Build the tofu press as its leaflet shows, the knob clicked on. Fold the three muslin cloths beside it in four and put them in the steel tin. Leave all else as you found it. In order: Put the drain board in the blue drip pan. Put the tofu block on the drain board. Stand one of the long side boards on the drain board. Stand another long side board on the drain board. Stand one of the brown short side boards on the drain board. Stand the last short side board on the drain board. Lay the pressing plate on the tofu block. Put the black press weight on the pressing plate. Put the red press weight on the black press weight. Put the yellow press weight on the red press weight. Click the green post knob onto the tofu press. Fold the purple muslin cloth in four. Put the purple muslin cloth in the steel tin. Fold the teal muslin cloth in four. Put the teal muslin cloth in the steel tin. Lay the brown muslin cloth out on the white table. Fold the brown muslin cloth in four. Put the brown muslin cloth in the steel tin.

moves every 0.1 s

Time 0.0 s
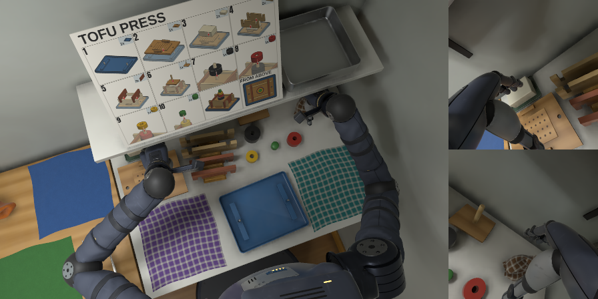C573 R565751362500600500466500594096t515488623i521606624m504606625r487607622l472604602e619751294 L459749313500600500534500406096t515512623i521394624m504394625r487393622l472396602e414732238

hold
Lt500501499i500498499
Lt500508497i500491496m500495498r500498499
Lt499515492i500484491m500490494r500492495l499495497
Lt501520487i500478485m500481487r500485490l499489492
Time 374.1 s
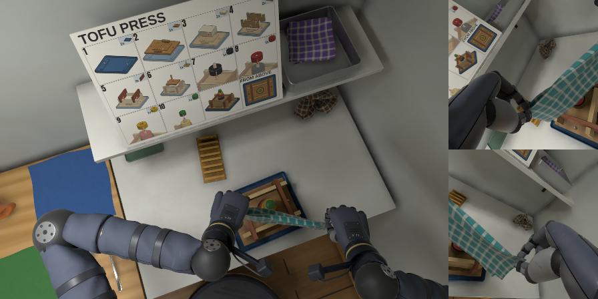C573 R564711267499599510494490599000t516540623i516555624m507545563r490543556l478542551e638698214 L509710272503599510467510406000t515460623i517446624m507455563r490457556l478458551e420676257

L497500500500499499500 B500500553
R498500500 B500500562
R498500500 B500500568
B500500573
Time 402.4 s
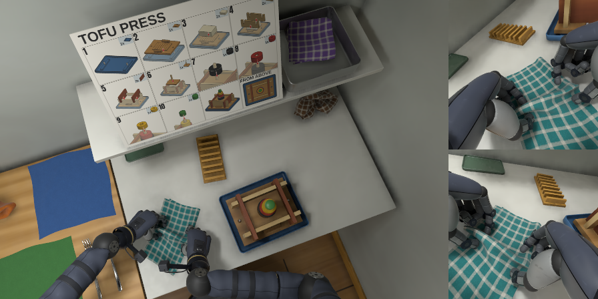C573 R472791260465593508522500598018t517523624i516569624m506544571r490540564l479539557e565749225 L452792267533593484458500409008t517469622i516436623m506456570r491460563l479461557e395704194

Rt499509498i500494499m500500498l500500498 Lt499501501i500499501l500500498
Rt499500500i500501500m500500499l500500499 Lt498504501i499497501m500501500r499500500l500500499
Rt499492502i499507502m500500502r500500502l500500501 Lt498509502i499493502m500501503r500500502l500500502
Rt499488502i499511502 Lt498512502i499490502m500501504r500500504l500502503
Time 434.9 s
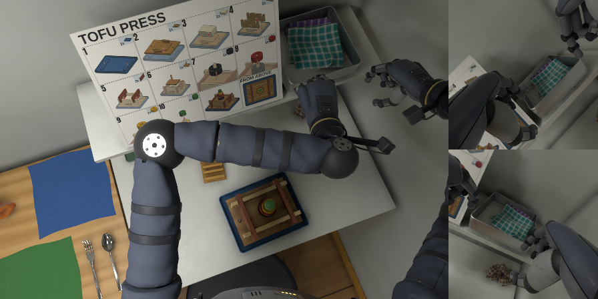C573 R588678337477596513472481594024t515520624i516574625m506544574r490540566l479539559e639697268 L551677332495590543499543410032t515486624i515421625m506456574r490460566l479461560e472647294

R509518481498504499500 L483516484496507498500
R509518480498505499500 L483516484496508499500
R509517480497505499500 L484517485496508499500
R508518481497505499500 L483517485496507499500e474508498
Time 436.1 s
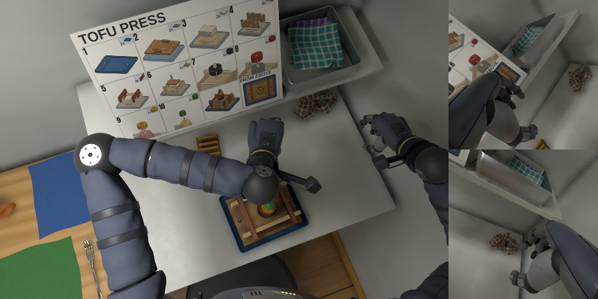C573 R594711322486598512487486598024t515520624i516574625m506544574r490540566l479539559e649712243 L529698314505597525481525405032t515486624i515421625m506456574r490460566l479461560e441660291

R498535498501503498500 L482516490495501502500e482504493
R497535499501502497500 L482516491495501502500
R496534501500503497500 L482515491495501501500
R495532504500503498500 L482515490495501501500
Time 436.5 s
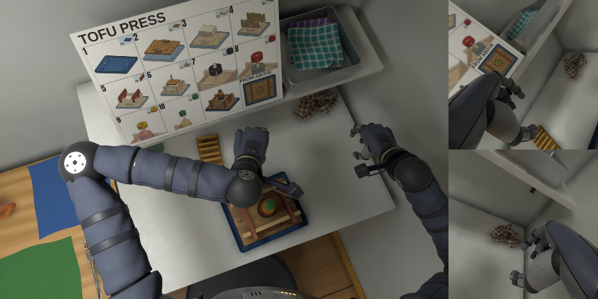C573 R593725321489599513490486599024t515520624i516574625m506544574r490540566l479539559e648718237 L522704310503598519479519404032t515486624i515421625m506456574r490460566l479461560e433663288

R492530509501503498500 L482515490495501501500
R490529512501503497500 L482515491495501501500
R489528514501503497500 L482516491495502501500
R489527514502503498500 L482515491496502501500
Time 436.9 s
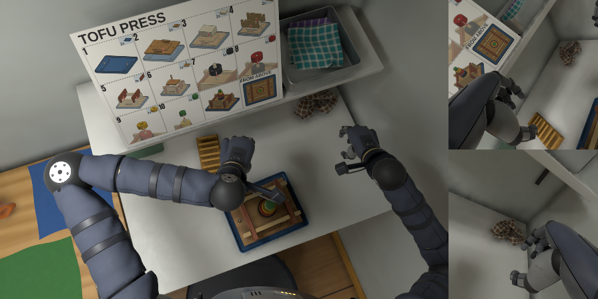C573 R589739326494599514495485599024t515520624i516574625m506544574r490540566l479539559e642725238 L514712305502599510477511403032t515486624i515421625m506456574r490460566l479461560e425667283

R489527514502503498500 L482515490496501501500
R489526513501503497500 L484514491495501501500
R490523512501502497500 L485513492495501501500
R492520511501502498500 L487512493496501501500
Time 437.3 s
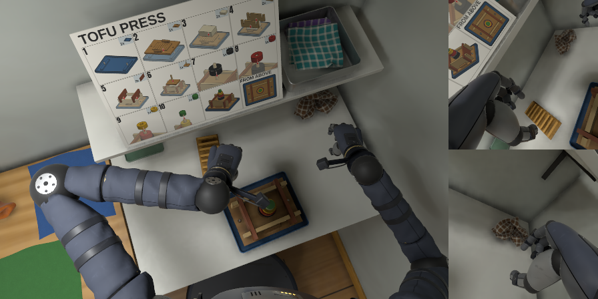C573 R585749332497599516498484599024t515520624i516574625m506544574r490540566l479539559e635731240 L507717302501600505475505403032t515486624i515421625m506456574r490460566l479461560e418670278

R494516508501502499500 L489510494e490500491
R495512506501501499500 L492507495498500501500e493499494
R497509504501501499500 L495504497
R498506503 L497503498
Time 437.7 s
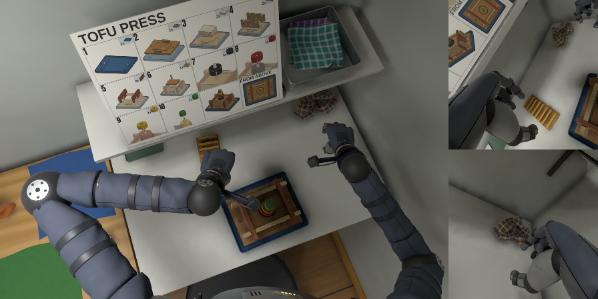C573 R582756335500599517500483599024t515520624i516574625m506544574r490540566l479539559e631733241 L503721299500600501474501403032t515486624i515421625m506456574r490460566l479461560e415671275

L498501500499500500500
hold
hold
hold
hold
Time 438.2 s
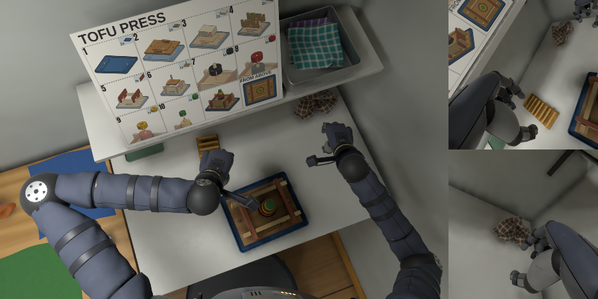C573 R582757336500598518500482598024t515520624i516574625m506544574r490540566l479539559e630733241 L502722299500600500474500403032t515486624i515421625m506456574r490460566l479461560e414671274

R501503502502498501500t500499500
R502506505505495501500
R503509508508493502500
R504510510510491503500
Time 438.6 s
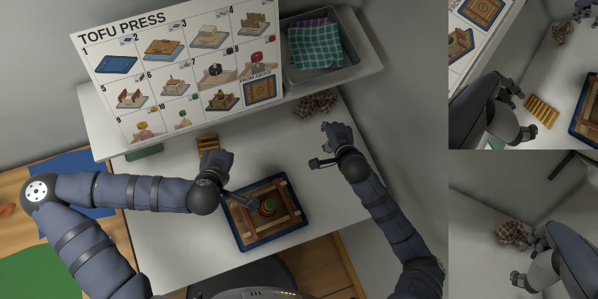C573 R582759338497597524494476597025t515519624i516574625m506544574r490540566l479539559e632733238 L502722299500600500474500403032t515486624i515421625m506456574r490460566l479461560e414671274

R504512511511490503500
R504512511511490503500
R504514511511490503500
R504513511511490503500
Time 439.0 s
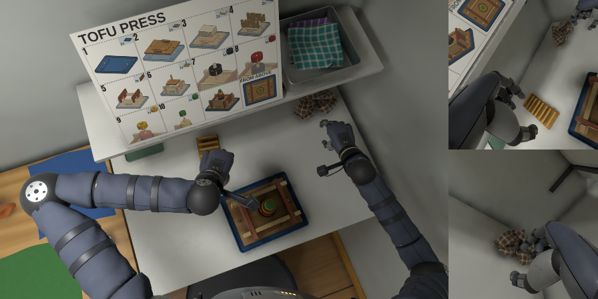C573 R584764343488592538481461590025t515519624i516574625m506544574r490540566l479539559e635732234 L502722299500600500474500403032t515486624i515421625m506456574r490460566l479461560e414671274

R504513511511490503500
R504512512512490503500
R503512512512490503500
R503513512511490503500
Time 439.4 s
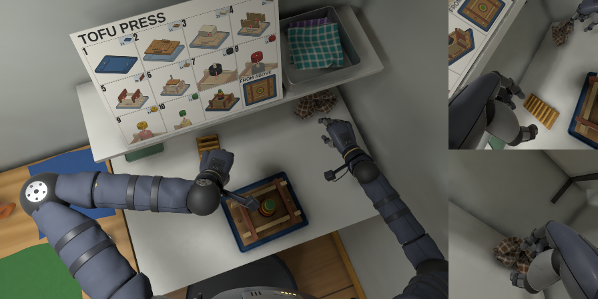C573 R585770349478584550470445578025t515519624i516574625m506544574r490540566l479539559e638729236 L502722299500600500474500403032t515486624i515421625m506456574r490460566l479461560e414671274

R503513514511490504500t500505500i500495500m500500499r500500499l500500499
R503512516511490504500t500503500i499497500m500499500r500500499l500499500
R501512519510491505500t500503500i500497500m500500499
R499512522509491505500t500507499i500493499m500500498r500500498l500500499
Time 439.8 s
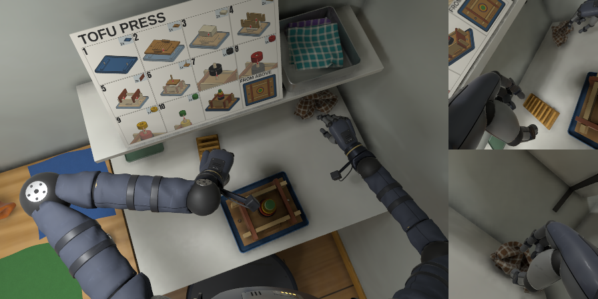C573 R586775356466573559464432564020t515522624i515571625m506543574r490540565l479539559e638723247 L502722299500600500474500403032t515486624i515421625m506456574r490460566l479461560e414671274

R498512523509491505500t500499500i500499500m500501500r500500501l500500501
R498511523508492505500t500503500i500495499r500501500l500501500
R498509518506494504500t500500501i500499500m500500502r500500501l500500501
R499506512504496503500t500502500i500498500m500500501 L500500499
